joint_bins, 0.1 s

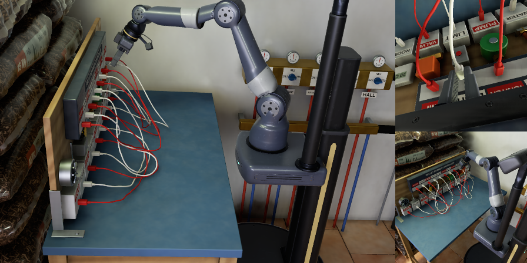R joints 22 38 57 13 58 -27, 665 -202 255, 50 0 -86, -1 100 0, 13. Torso joints 484. Base. Camera 448 1558 900, -7 -88 -47, -100 4 6

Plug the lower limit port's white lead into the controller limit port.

127 130 126 128 129 129 0 128 128 128 128
